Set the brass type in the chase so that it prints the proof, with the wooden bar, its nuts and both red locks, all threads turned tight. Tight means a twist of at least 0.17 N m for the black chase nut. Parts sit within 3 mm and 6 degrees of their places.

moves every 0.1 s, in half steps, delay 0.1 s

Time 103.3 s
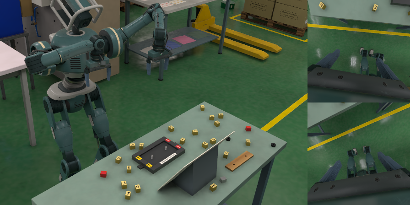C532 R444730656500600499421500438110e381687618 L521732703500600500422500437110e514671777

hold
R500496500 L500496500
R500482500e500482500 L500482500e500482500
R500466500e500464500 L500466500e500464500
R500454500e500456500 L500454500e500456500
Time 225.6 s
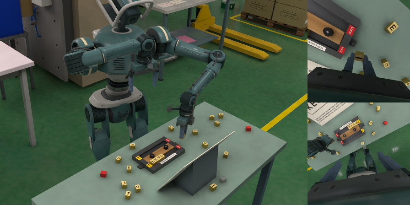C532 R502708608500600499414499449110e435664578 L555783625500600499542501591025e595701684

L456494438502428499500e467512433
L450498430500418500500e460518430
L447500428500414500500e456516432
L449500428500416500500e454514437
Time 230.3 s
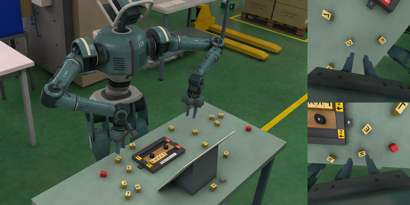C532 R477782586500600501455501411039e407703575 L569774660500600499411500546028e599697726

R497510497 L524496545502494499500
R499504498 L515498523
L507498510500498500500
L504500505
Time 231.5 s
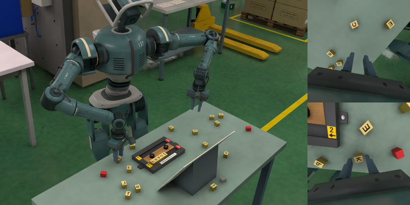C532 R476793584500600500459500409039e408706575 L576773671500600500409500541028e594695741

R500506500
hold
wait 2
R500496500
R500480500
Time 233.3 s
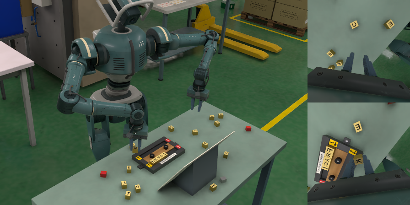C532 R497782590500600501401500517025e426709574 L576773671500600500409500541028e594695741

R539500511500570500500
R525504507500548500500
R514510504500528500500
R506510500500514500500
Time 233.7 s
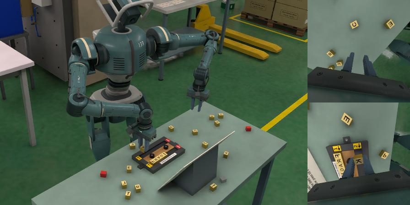C532 R505782592500600500423500564025e434713576 L576773671500600500409500541028e594695741

R504504499
hold
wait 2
R498500501
R494504500
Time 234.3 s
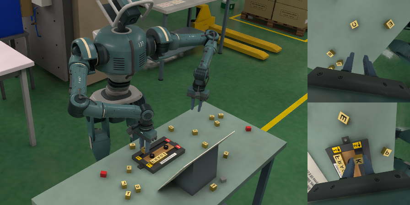C532 R506783592500600500427500569025e435714576 L576773671500600500409500541028e594695741

R491506498500502500500
R491506498
R496506499
R498508501
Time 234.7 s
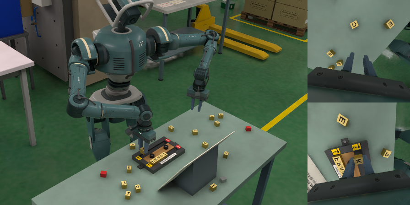C532 R505785591500600500428500569025e433714576 L576773671500600500409500541028e594695741

R500510500
R500510500
R500508500
R500508500
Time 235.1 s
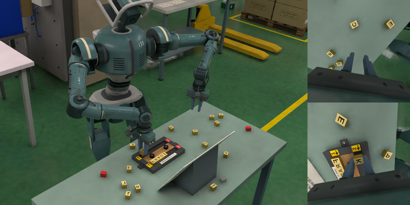C532 R505787591500600500428500569025e433715576 L576773671500600500409500541028e594695741

R499508498
R499508496
R499508496
R499508496
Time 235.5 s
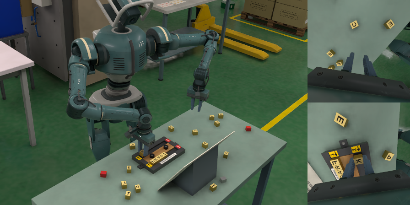C532 R504789591500600500428500569025e433716576 L576773671500600500409500541028e594695741

R497508497
R498508499
R499506498
R500504500
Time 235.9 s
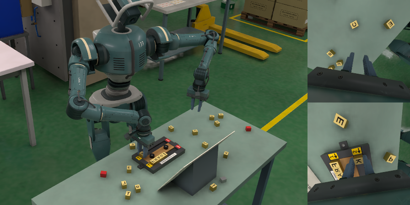C532 R504791590500600500428500569025e433717577 L576773671500600500409500541028e594695741

hold
hold
hold
R500500500500500500510
R500500500500500500503
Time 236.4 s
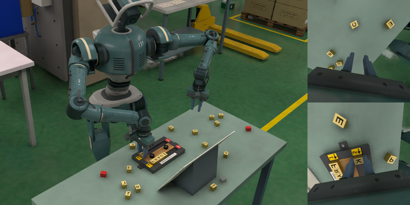C532 R504791590500600500428500569025e433717577 L576773671500600500409500541028e594695741

R500490500500500500513
R499476498
R495470491500508500500
R485476477500522500500
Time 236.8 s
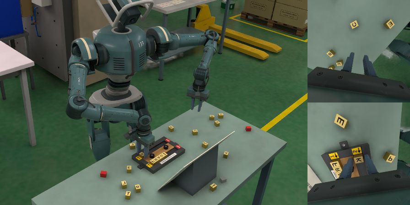C532 R504789590500600500428500569039e433716576 L576773671500600500409500541028e594695741

R472486456500540500500
R460494435500560500500
R453502426502568501500
R456504430502564499500
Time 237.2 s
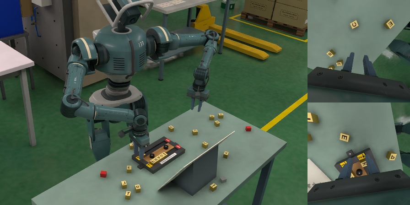C532 R498785581500600500451500587039e425714575 L576773671500600500409500541028e594695741

R467502445500550500500
R479502465500532500500
R488502481500518500500
R493500492498508501500
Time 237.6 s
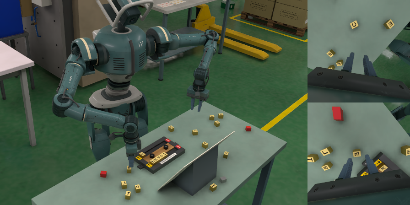C532 R491786569500600501488499599039e418714576 L576773671500600500409500541028e594695741

hold
R500500500500500500500
hold
hold
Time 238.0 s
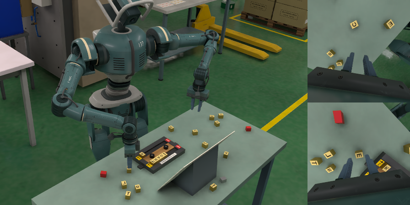C532 R490786568500600500492500600039e417714576 L576773671500600500409500541028e594695741

hold
R499516502500502500500
R499534504500504500500
R499538502
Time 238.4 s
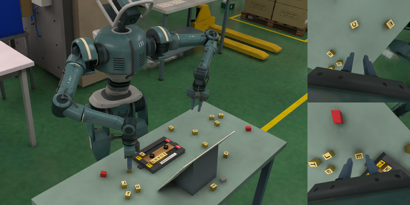C532 R489788568500600500493500600039e417714576 L576773671500600500409500541028e594695741

R500532500500502500478e509508502
R500518500
hold
R500500500
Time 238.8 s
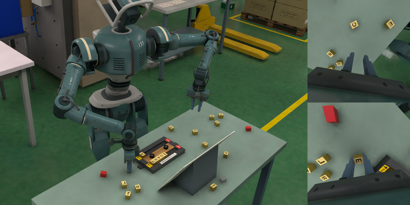C532 R489794568500600500494500600026e418716576 L576773671500600500409500541028e594695741

R500498500
R500482500
R501462502500498500500
R507448510500492500500
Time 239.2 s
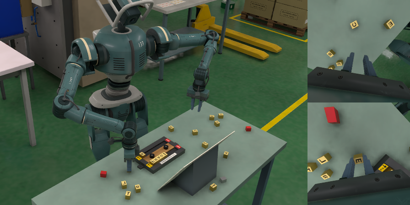C532 R489791568500600500494500600025e418716576 L576773671500600500409500541028e594695741

R515444523500482500500
R536460550500460500500
R554482576500438500500
R562496588498430501500 L500500500
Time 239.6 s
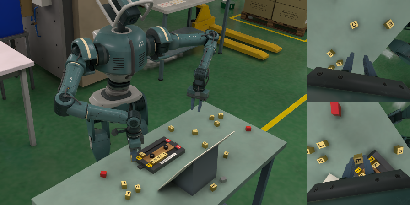C532 R495782577500600500471500596025e420712575 L575773671500600500409500541028e594695741

R559500587500432500500
R546506570500444500500
R532512545500462500500
R517520522502482499500
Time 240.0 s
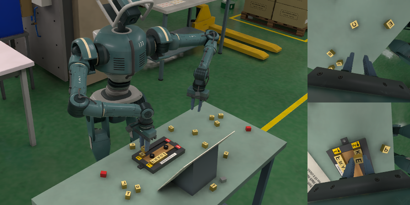C532 R507782593500600500431500573025e434713576 L576773671500600500409500541028e594695741

R504524507
R501518502499500498500
R500508500
hold
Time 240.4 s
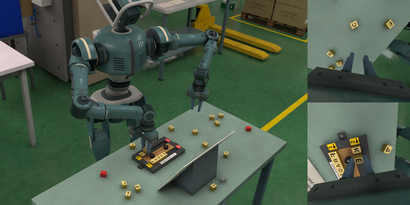C532 R508786595500600500428500569025e437716577 L575772671500600500409500541028e594695741

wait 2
R499502498
R498504499501500502500
R498508499
R498508499
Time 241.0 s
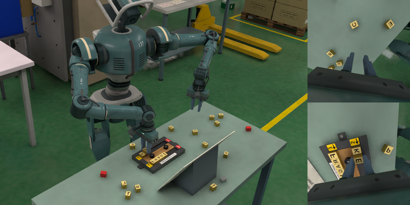C532 R508787595500600500428500569025e437716577 L575773671500600500409500541028e594695741

R498508499
R499508496
R499508496
R497508497
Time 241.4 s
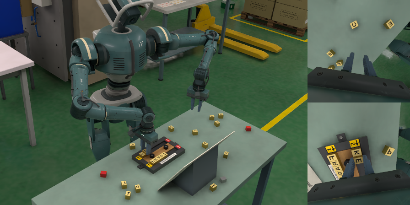C532 R508789594500600500428500569025e437717577 L575772671500600500409500541028e594695741

R497508497498500501500
R498506499
R498504499
hold
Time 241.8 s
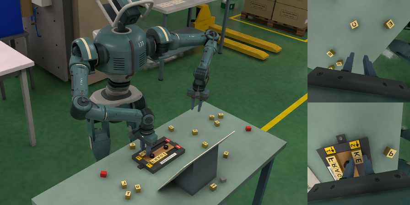C532 R507791594500600500428500569025e437717578 L575773671500600500409500541028e594695741

hold
R500500500500500500500
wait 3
R500500500500500500510
R500500500500500500503
R499496498500500500513
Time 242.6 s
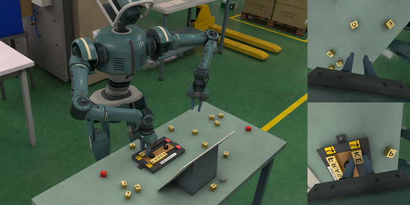C532 R507791594500600500428500569030e437717578 L575773671500600500409500541028e594695741

R499482498
R496472493500502500500
R496468472499508498500
R487476450498514499500
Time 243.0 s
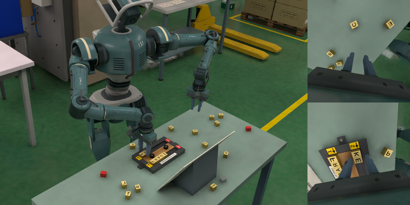C532 R506787593499600500429499570039e436716577 L575772671500600500409500541028e594695741

R469492426500520500500
R459500406499526498500
R454502395499530498500
R453504391500532500500
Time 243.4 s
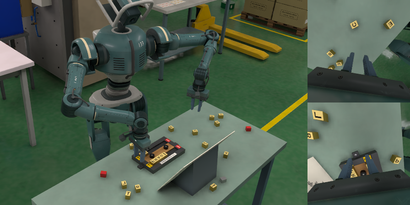C532 R499785575500600500442500581039e428713575 L575772671500600500409500541028e594695741

R455502390500532500500
R456502396500530500500
R462502409500526500500
R470502430500520500500
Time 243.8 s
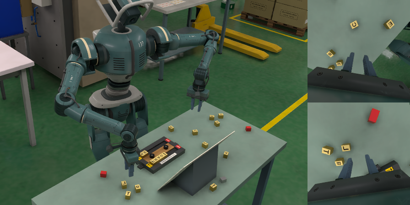C532 R489786552500600501462499593039e421712575 L575772671500600500409500541028e594695741

R480502454498512501500
R488500474498508501500
R494500487
R498500494
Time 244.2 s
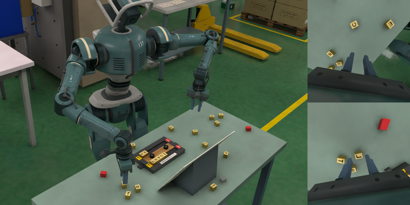C532 R485786543500600500471500596039e420712575 L575773671500600500409500541028e594695741

hold
hold
R499516502
R499532504
R499538504
